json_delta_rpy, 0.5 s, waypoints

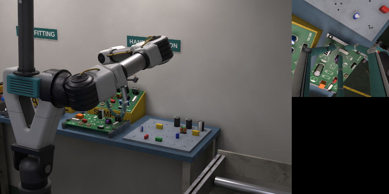R 608 -18 884, 0 -1 -100, -100 1 0, 32, tips 0 -23 200, 20 11 199, -19 11 199. Base. Camera -1134 -1052 1604, 85 43 -30, 46 -89 0

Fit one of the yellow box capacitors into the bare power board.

{"arm": {"position": {"x": 69.3, "y": -172.6, "z": -13.4}, "rotation": {"roll": 0.8, "pitch": -0.3, "yaw": 0.5}, "thumb": {"thumb_x": 0.0, "thumb_y": 0.3, "thumb_z": 0.0}, "index": {"index_x": 0.1, "index_y": 0.0, "index_z": -0.1}, "middle": {"middle_x": -0.1, "middle_y": 0.0, "middle_z": -0.1}}, "base": {"forward": 0.0, "left": 0.1, "turn_left": 0.0}}
